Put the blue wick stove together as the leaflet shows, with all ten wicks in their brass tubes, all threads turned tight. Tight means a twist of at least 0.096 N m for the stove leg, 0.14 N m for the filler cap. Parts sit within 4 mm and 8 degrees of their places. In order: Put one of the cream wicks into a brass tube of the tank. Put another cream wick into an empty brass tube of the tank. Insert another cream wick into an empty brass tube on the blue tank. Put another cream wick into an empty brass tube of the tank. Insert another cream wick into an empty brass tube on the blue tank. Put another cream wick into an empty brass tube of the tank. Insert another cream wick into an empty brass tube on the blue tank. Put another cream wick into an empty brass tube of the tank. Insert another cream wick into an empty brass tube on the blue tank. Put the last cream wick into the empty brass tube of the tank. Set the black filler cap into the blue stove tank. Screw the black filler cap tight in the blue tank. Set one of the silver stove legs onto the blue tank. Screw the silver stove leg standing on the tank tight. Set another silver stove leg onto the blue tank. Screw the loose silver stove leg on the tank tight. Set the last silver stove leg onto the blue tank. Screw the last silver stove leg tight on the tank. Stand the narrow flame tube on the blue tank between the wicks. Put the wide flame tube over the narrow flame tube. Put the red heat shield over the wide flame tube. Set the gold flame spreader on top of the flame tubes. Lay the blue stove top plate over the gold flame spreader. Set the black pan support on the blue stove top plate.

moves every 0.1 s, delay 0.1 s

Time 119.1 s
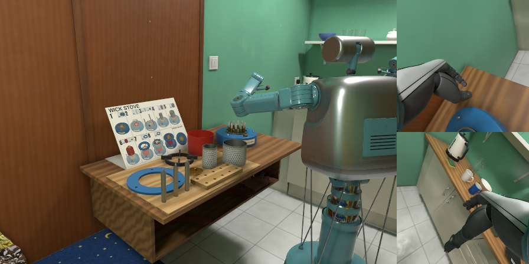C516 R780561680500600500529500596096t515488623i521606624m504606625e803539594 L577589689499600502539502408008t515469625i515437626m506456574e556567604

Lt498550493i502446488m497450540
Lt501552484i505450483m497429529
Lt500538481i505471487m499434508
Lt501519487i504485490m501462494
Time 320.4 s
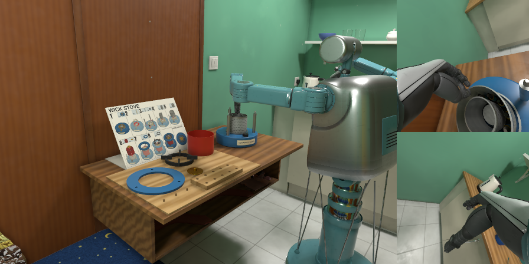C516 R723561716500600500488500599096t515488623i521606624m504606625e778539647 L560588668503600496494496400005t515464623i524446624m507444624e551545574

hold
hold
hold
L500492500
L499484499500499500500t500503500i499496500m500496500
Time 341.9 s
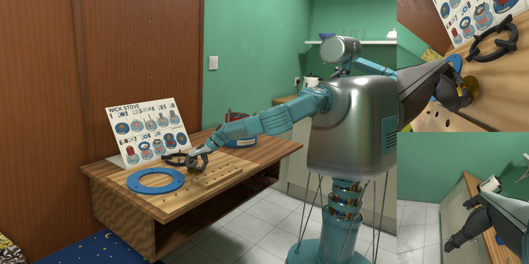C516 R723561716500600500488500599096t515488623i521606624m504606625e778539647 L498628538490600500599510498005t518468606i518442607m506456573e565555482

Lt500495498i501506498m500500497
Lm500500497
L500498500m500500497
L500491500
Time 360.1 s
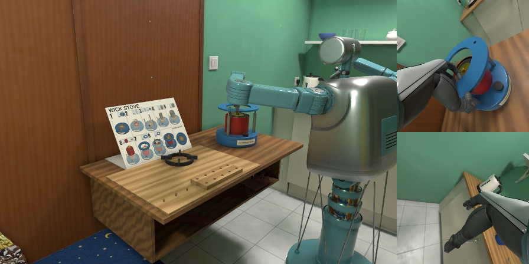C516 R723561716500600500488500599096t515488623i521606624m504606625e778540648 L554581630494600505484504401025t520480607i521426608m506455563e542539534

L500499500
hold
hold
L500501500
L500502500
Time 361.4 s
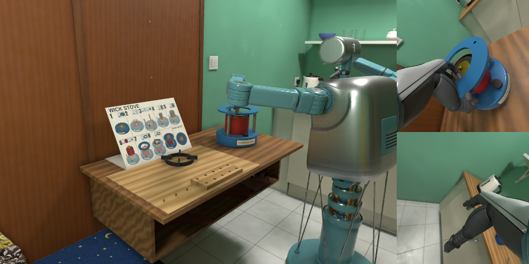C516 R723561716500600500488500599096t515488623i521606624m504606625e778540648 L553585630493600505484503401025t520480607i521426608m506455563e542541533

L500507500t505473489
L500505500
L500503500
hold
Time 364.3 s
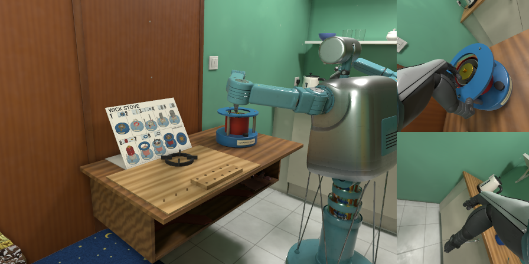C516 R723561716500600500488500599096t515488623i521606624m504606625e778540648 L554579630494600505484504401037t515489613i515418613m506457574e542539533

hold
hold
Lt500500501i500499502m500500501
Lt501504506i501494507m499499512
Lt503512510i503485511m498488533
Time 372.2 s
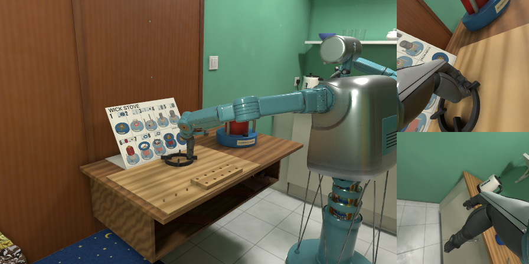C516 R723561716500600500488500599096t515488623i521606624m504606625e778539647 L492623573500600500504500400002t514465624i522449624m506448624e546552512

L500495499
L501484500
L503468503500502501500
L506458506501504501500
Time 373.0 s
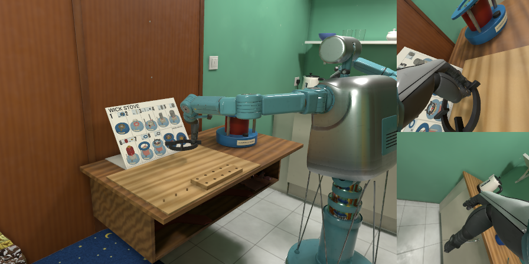C516 R723561716500600500488500599096t515488623i521606624m504606625e778539647 L498602578499600501497501400002t515465624i523449624m507448624e547548507

L532466532501505501500
L534468533501505501500
L535470533501504501500
L536472534501504501500e495490512
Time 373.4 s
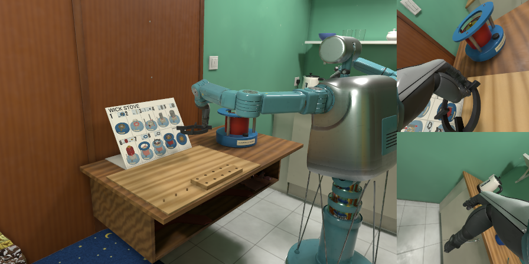C516 R723561716500600500488500599096t515488623i521606624m504606625e778539647 L511588591498600502490502401002t515465624i523449624m507448624e547546508

L537474535501504501500e495489515
L537475535501504501500e495490518
L537477535501504501500e494489523
L537477536502504501500
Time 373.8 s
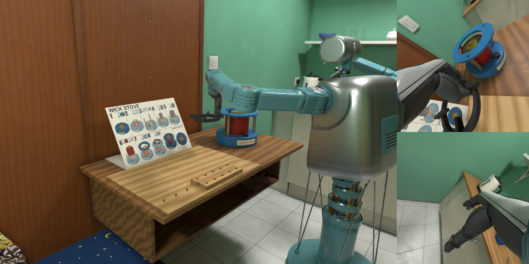C516 R723561716500600500488500599096t515488623i521606624m504606625e778539647 L527577606497600503484502401002t515465624i523449624m507448624e545542515

L538479536502504501500
L538480536501504501500
L538482537501505501500
L539484537501505502500e499484535
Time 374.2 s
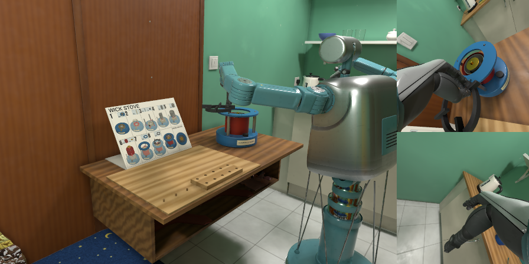C516 R723561716500600500488500599096t515488623i521606624m504606625e778539647 L543568621497600505478504402002t515465624i523449624m507448624e543537527

L539487537502505502500t506458476i496519490m498519487
L540489537502505501500
L538495536502506501500
L534502533502506501500
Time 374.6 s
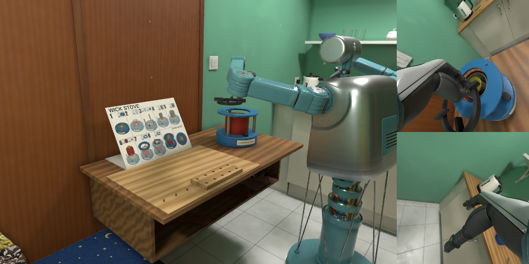C516 R723561716500600500488500599096t515488623i521606624m504606625e778539647 L560562637495600507471505404002t515465624i522449624m506448624e543531543

L525512523502506501500e504500522
L514518513502506501500e501505510
L505518505e499507502
L501513501501501501500e499505500
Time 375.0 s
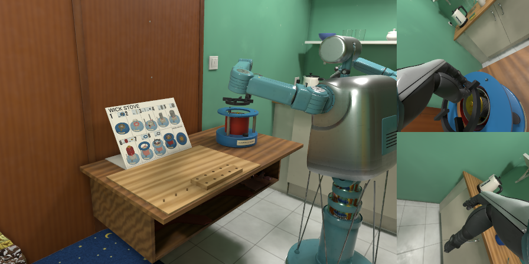C516 R723561716500600500488500599096t515488623i521606624m504606625e778539647 L571567648495599509463507407001t514465624i522448624m506448624e545531553

L500506500
hold
L500499500
hold
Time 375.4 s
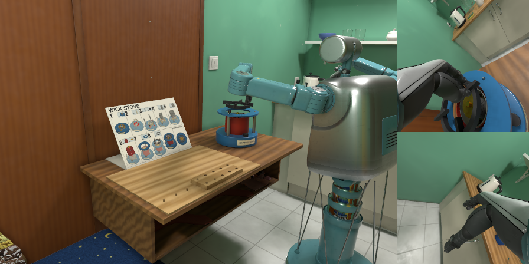C516 R723561716500600500488500599096t515488623i521606624m504606625e778539647 L571571648495599510462507408001t514465624i522448624m506448624e545533553

hold
hold
hold
L501504500500501501500
L501510500
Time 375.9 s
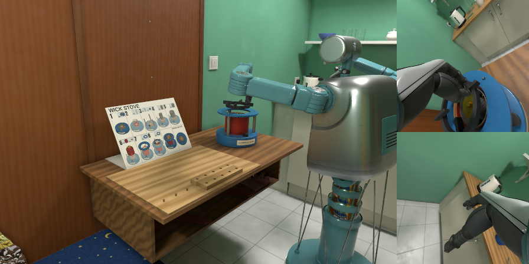C516 R723561716500600500488500599096t515488623i521606624m504606625e778539647 L571571649495599510462507408001t514465624i522448624m506448624e545533553

L501512500500501501500
L501510500500501501500
hold
hold
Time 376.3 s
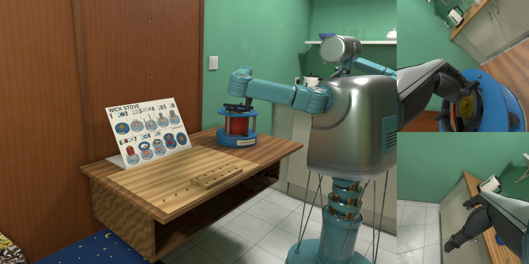C516 R723561716500600500488500599096t515488623i521606624m504606625e778539647 L572576648494599509460506409002t514465624i522448624m506448624e544535554

hold
L500499500
hold
hold
L500501501499500500500
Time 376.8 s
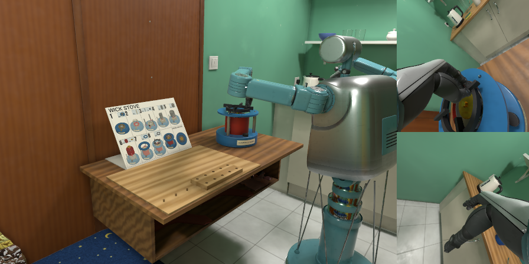C516 R723561716500600500488500599096t515488623i521606624m504606625e778539647 L572576649494599509460506409001t514465624i522448624m506448624e544535554

L500502501t505459476
hold
L501500500
L501502500
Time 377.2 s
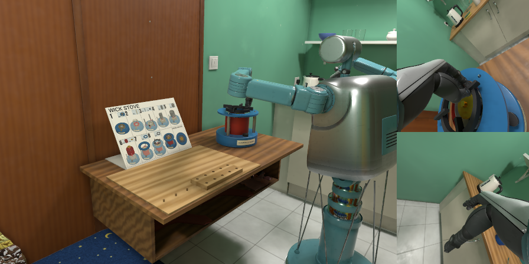C516 R723561716500600500488500599096t515488623i521606624m504606625e778539647 L571577649495600508460506408001t514465623i522448624m506448624e544536554

L500505500
L500507500
L500506500
hold
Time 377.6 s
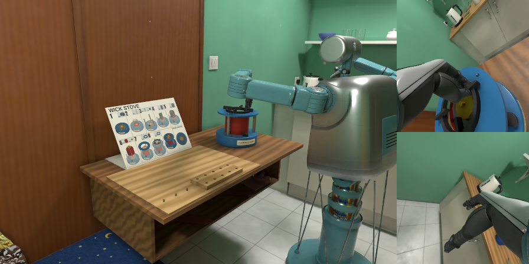C516 R723561716500600500488500599096t515488623i521606624m504606625e778539647 L572579649495600508460506409001t514465623i522448624m506448624e544537554

hold
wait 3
L500500500500501500500t502477491i498510495m499511494
L500499500t501500500i500501500m500501500
L500499500500500500500t500501500i500499500m501499500
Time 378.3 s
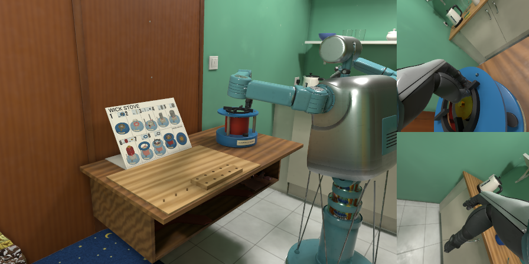C516 R723561716500600500488500599096t515488623i521606624m504606625e778539647 L572579649495600508459506409002t514465624i522448624m504448625e544537555

Lt500501500i500499500m501499500
Lt500501499i500498499m500498499
Lt500501499i500497499m500497499
Lt501504500i500492500m501492500
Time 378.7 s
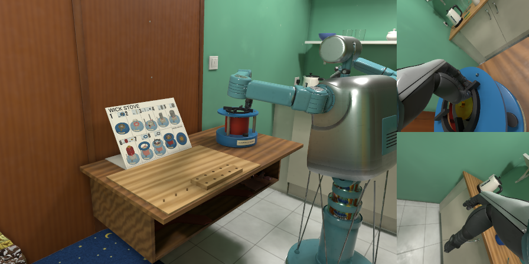C516 R723561716500600500488500599096t515488623i521606624m504606625e778539647 L572579649495600508460506409008t514468624i522446624m505446624e544537555

Lt501503501i501492501
Lt501501501
Lm500498501
Lt500498500
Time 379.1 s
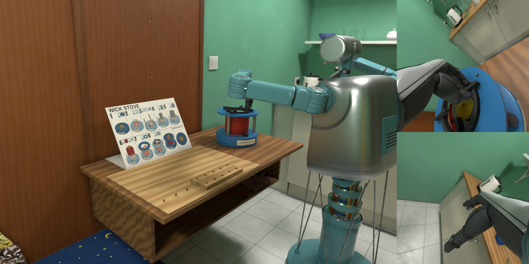C516 R723561716500600500488500599096t515488623i521606624m504606625e778539647 L572579649495600508460506409018t515470624i523438625m506438625e544537555

hold
L500499500
L500491500
L500483499t500503500i501496500m500497500
L499476495t500509500i501491500m500491500
L497473490499500500500t500514500i500486500m500486500e501486494
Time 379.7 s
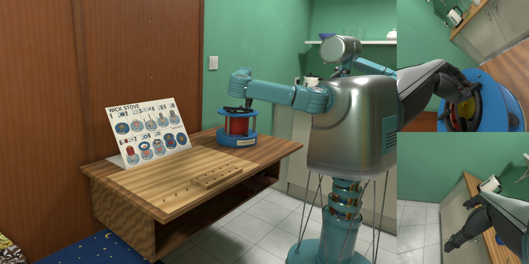C516 R723561716500600500488500599096t515488623i521606624m504606625e778539647 L572575649495600509460506409018t515470624i524437625m506437625e544536554

L492472478498500499500t500517500i500484501m500483500
L488475465498500498500t500518500i500483500m500483500
L486477456498500498500t500518500i500483500m500483500
L484478452498500499500t500518500i500483500m500482500
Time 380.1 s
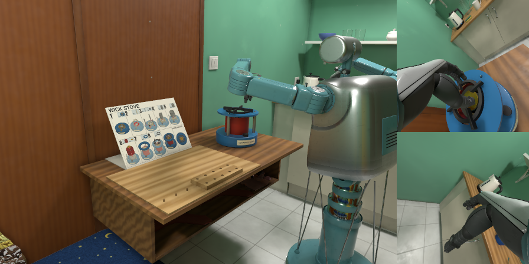C516 R723561716500600500488500599096t515488623i521606624m504606625e778539647 L569564640496600507460505409055t515488624i524418626m506418626e544532547

L484480451498500499500t500518499i500486500m500482500
L484482451497500499500t500513498i500490499m500487499
L484486451i500493499e504502461
L485489453498500499500
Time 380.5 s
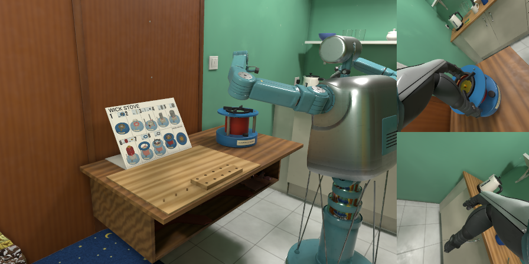C516 R723561716500600500488500599096t515488623i521606624m504606625e778539647 L562556619498600504460503408096t515510624i524399625m506396626e543533530

L487494460497500499500m500499500
L489500469497501499500
L493505480
L496508489498500499500
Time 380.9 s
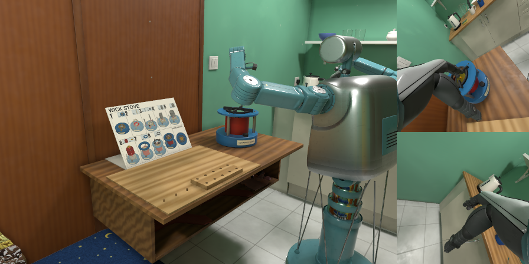C516 R723561716500600500488500599096t515488623i521606624m504606625e778539647 L557553602499600502459501409096t515512623i524394624m506394625e545535516

hold
hold
hold
hold
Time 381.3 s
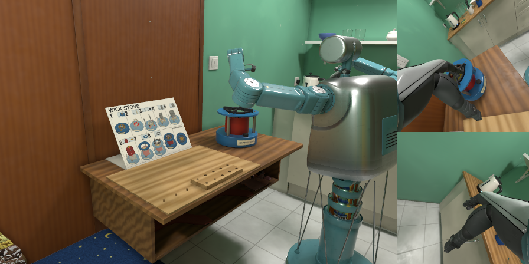C516 R723561716500600500488500599096t515488623i521606624m504606625e778539647 L556555599500600500459500409096t515512623i524394624m506393625e546537514

hold
hold
hold
hold
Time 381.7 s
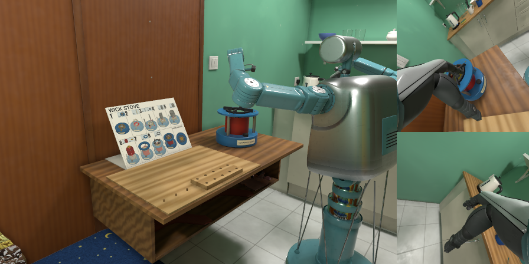C516 R723561716500600500488500599096t515488623i521606624m504606625e778539647 L556555599500600500459500409096t515512623i524394624m506393625e546537514

hold
hold
hold
hold
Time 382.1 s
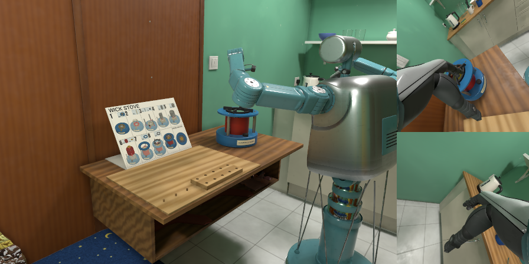C516 R723561716500600500488500599096t515488623i521606624m504606625e778539647 L556555599500600500459500409096t515512623i524394624m506393625e546537514

done
